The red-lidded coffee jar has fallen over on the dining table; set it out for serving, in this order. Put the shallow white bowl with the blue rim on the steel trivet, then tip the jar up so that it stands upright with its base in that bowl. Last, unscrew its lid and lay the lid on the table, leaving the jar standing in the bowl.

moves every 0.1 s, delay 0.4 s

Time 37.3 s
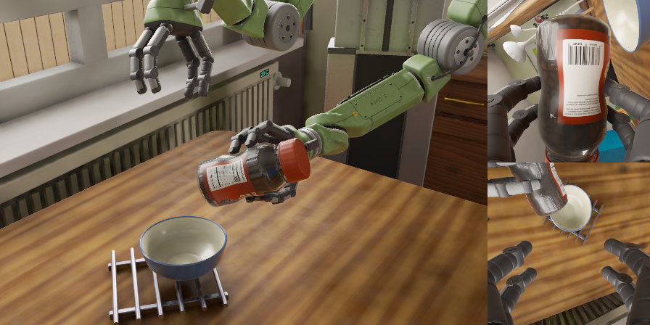C526 R470566457499592461432470433081t518451646i518548646m482548646r482451647e513554527 L501593436438490422535585461063t518543646i518464646m482462646r482548647e602563513

L487498494491508484500
L487498494491507484500
L487497494491507484500
L487496494491507484500
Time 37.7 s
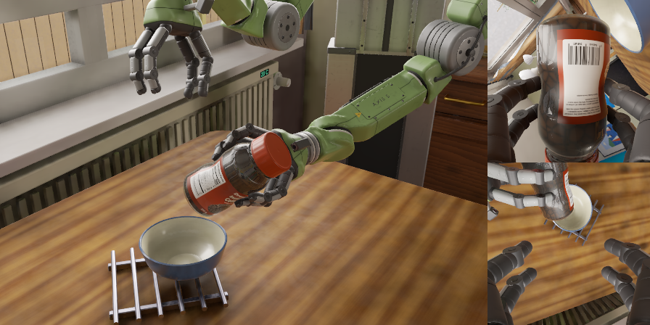C526 R470566457499592461432470432081t518451646i518548646m482548646r482451647e513554527 L495593434429493430545572447063t518543646i518464646m482461646r482547647e601562510

L487497494491507484500
L487497494491506484500
L487497494491505484500
L486497495491505484500
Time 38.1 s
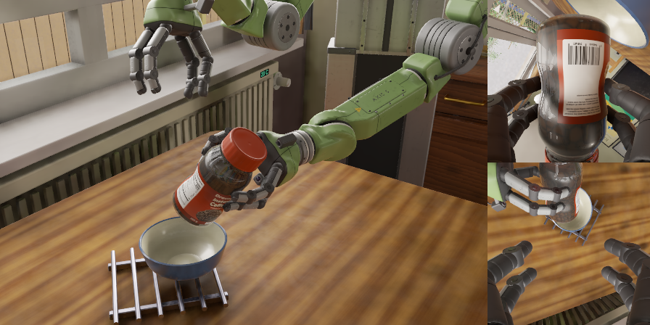C526 R470566457499592461433470432081t518451646i518548646m482548646r482451647e513554527 L489594431421502439554551433063t518543646i518464646m482461646r482547647e599561507

L486497496491505483500e488495492
Re501497501 L486497495491505483500e487496492
L488497495491504484500
L491496497493503488500
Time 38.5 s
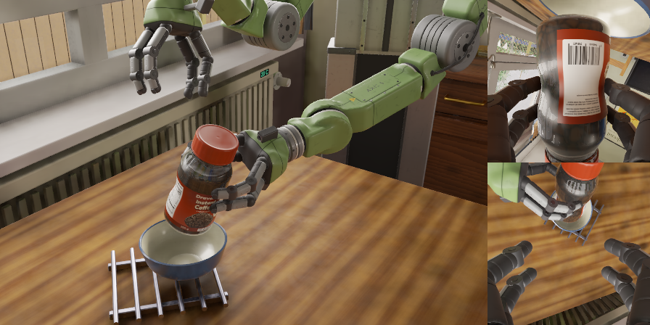C526 R470566457499592461433470432081t518451646i518548646m482548646r482451647e513554527 L483594429418514445557529423063t518543646i518464646m482461646r482547647e596558504

L495497499496502492500
L498497500
hold
hold
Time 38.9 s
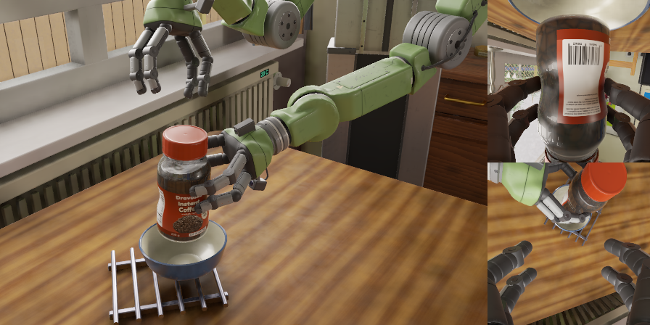C526 R470566457499592461433470432081t518451646i518548646m482548646r482451647e513553528 L477594426419526447556505417063t518543646i518464646m482461646r482547647e591556500

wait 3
R502498502
L501498501
hold
hold
L501500502499498500500
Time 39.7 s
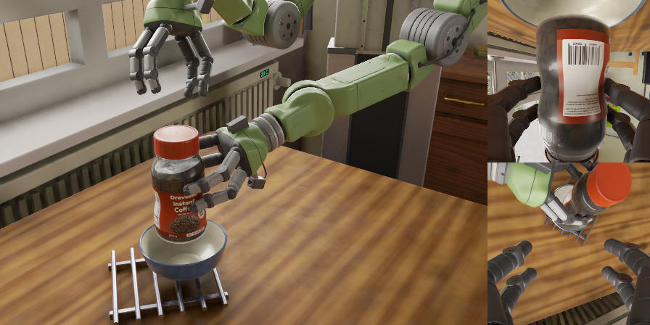C526 R470566457499592461433470432081t518451646i518548646m482548646r482451647e513553528 L476594426420529448555500416063t518543646i518464646m482461646r482547647e589555499

L501502503499496500500e496502502
L500506504500495500500
R502498500 L500508503500495500500
R502499497501500500500 L501512503499494500500
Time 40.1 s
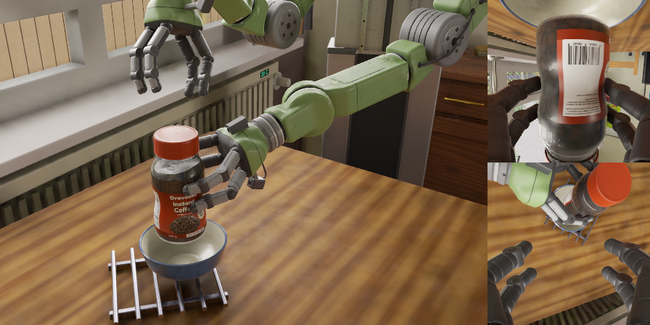C526 R470566458499592461433470432081t518451646i518548646m482548646r482451647e513553528 L476594426420529448555500416063t518543646i518464646m482461646r482547647e588554499

R503501492503500500500 L501514503499494500500
R504503484505500500500 L501516503500495500500
R505505475508501500500 L501516503500496500500
R507508466511501500500e491481468 L501515502500497500500e494496499
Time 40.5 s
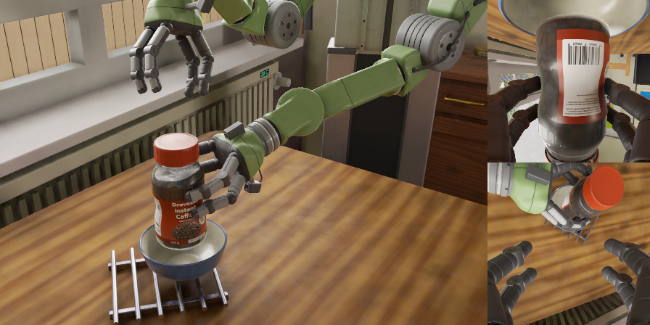C526 R470565457499592461432471432081t518451646i518548646m482548646r482451647e513553527 L475599427425529441562499421063t518543646i518464646m482461646r482547647e587558501

R508511459514500500500 L501512501e489491496
R508514456515500500500 L501510500500499500500e489490495
R508516457514500500500 L502508501
R506518466511501500500 L502508502
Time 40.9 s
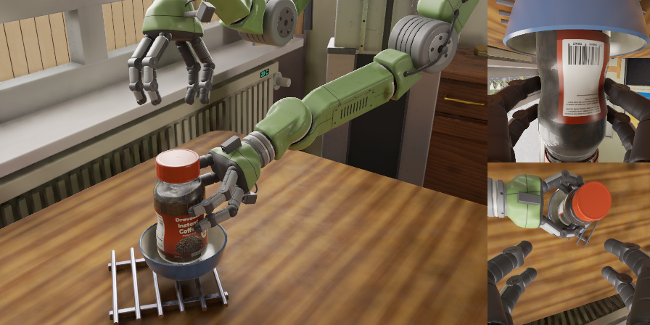C526 R471568449499595470432478430081t518451646i518548646m482548646r482451647e511551522 L475605427428529437566499425063t518543646i518464646m482461646r482547647e584558501

R505516476509501500500 L501503502
R504513486506500500500
R502508492503500500500
R501503497
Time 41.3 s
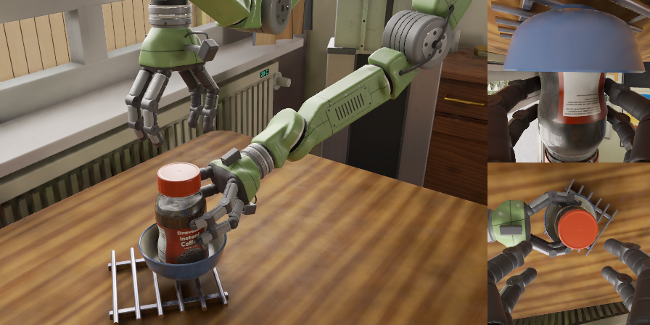C526 R474576430500600493431495427081t518451646i518548646m482548646r482451647e507540500 L475610427429529436567499426063t518543646i518464646m482461646r482547647e580555499

hold
hold
R501502501t500504500i500497500m500497500r500502500 L503502502
R500506500t500506500i500495500m500494500r500505500
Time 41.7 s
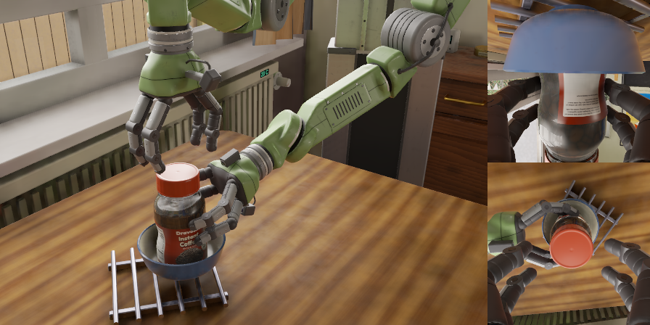C526 R475580426500600500431500428081t518451646i518548646m482548646r482451647e506538494 L475610427429529436567499426063t518543646i518464646m482461646r482547647e579554499

R499512500500500499500i500495500 L502501502
R499516501i500496500r500505500 L502500502
R500517501t500505500i500490500m500490500r500509500
R501514501t500501500i500499500m500499500r500502500 L502499502
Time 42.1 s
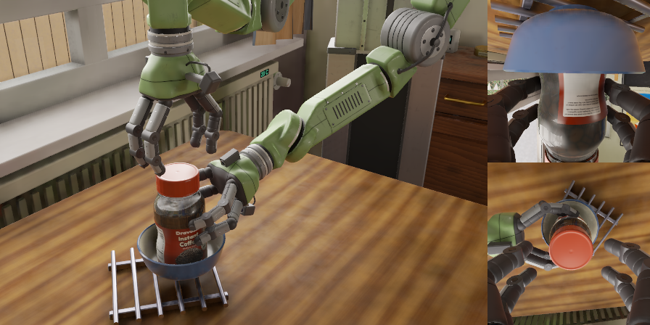C526 R475581426500600500431500428078t518453646i518547646m482547646r482452647e506538494 L475610427429529436567499426063t518543646i518464646m482461646r482547647e579554499

R501509501
R501506501
R501503502
hold
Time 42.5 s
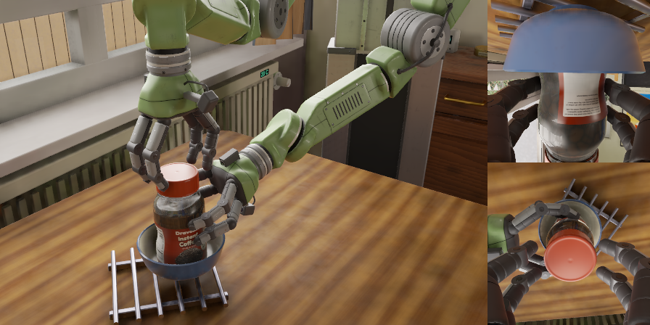C526 R474588425501600500431501428064t518459646i518539646m482538646r482460647e506542494 L475610427429529436567499426063t518543646i518464646m482461646r482547647e580555499

R501499501
Rt500503500i500497500m500497500r500503500
Rt500508500i500491500m500491500r500508500
Rt500512500i500488500m500488500r500512500
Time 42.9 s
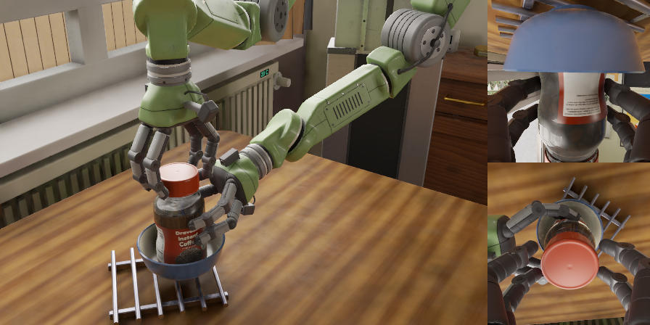C526 R474590426501600500431501428068t518458646i518542646m482542646r482458647e506543495 L475610427429529436567499426063t518543646i518464646m482461646r482547647e580555499

Rt500512500i500488500m500488500r500512500
Rt500501500i500499500m500499500r500501500
Rt500512497i500480495m500480495r500519495
Rt500526491i500461485m500461485r500538485
Rt500535485i500450475m500450475r500550475
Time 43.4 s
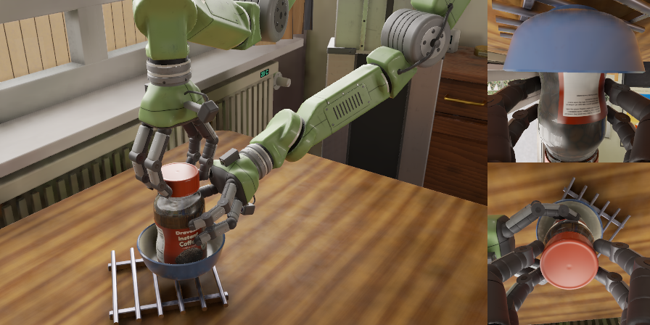C526 R474590425501600500431501428052t518467647i518535647m482534647r482466647e506543495 L475610427429529436567499426063t518543646i518464646m482461646r482547647e580555499

Ri500451476m500452476
Ri500452477r500548476
Rt499533487 Li499548479m499552478r499447483
hold
Rr500547477
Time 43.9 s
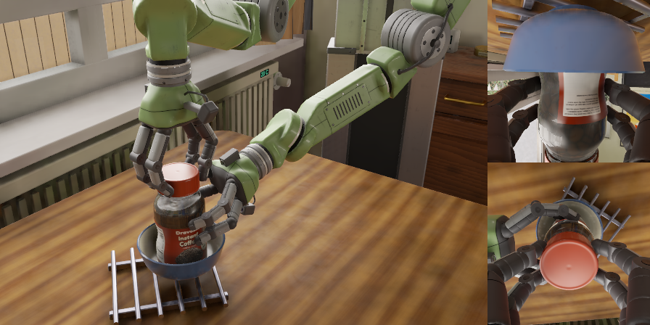C526 R474590426501600500431501428047t519469645i518533646m482532646r482468646e506543495 L475610427429529436567499426063t518543646i518464646m482461646r482547647e580555499

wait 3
R502497501
hold
hold
R501497501500494500500
R501497501500487500500
R501497501500479500500
R502497501500471500500
R502497501500462500500
R502497501500454500500
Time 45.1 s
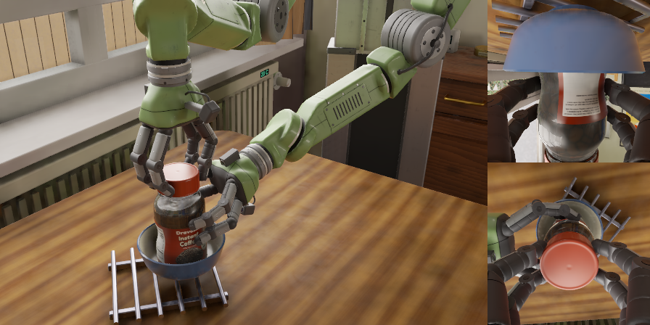C526 R474590426501600500435501424047t519469645i518533646m482532646r482468646e506543495 L475610427429529436567499426063t518543646i518464646m482461646r482547646e580555499

R501497500499448500500 Li499548479m499552478r499447483
R501497500499445500500 Li499548479m499552478r499447483
R501497501499444500500 Li499548479m499552478r499447483
R502497501499443500500 Li499548479m499552478r499447483
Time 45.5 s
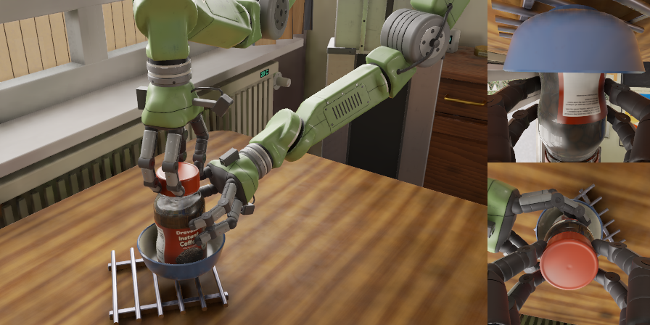C526 R474590426501600500474501403047t519469645i518533646m482532646r482468646e506541495 L475610427430529435567499426063t518543646i518464646m482461646r482547647e580555499

R502497501499443500500 Li499548479m499552478r499447483
R502497500499443500500e499488499 Li499548479m499552478r499447483
R502497500499444499500 Li499548479m499552478r499447483
R502497501499443499500 Li499548479m499552478r499447483
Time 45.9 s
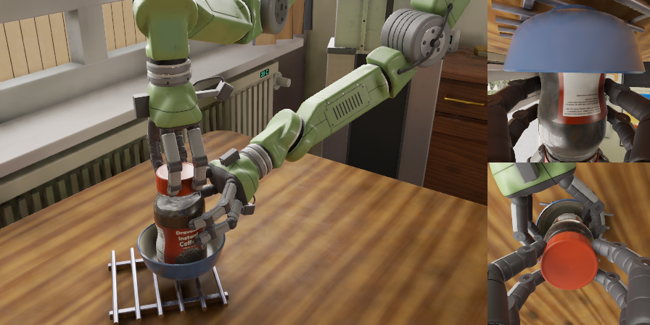C526 R474590426501600500551500414047t519469645i518533646m482532646r482468646e506539495 L475610427429529436567499426063t518543646i518464646m482461646r482547647e580555499

R502497501499443499500 Li499548479m499552478r499447483
R502497501499443499500 Li499548479m499552478r499447483
R502497501499443499500 Li499548479m499552478r499447483
R502497501499444499500 Li499548479m499552478r499447483
